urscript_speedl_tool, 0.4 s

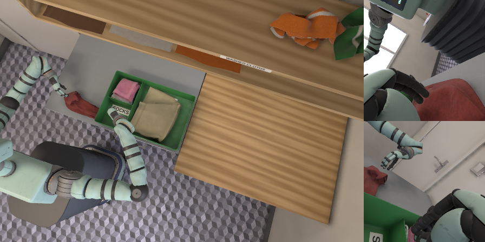R -365 1100 273, -19 95 25, -57 -31 76, 0, tips 10 36 102, 18 41 105, 3 42 105. L -714 1228 441, 29 94 -18, -42 29 86, 47, tips 13 -10 104, 17 -69 105, 3 -70 105. Base. Camera 2073, 0 98 21, 100 0 0

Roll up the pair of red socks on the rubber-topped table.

speedl(in_tool([0.000, 0.000, 0.000, 0.00, 0.00, 0.00]), a=5) # right
rq_move(255) # right
set_thumb([0.000, 0.000, 0.000]) # right
set_index([0.000, 0.000, 0.000]) # right
set_middle([0.000, 0.000, 0.000]) # right
speedl(in_tool([0.011, 0.010, 0.048, -0.02, 0.03, 0.06]), a=5) # left
rq_move(103) # left
set_thumb([0.000, 0.000, 0.000]) # left
set_index([0.000, 0.000, 0.000]) # left
set_middle([0.000, 0.000, 0.000]) # left
set_base([0.000, 0.000, 0.000])
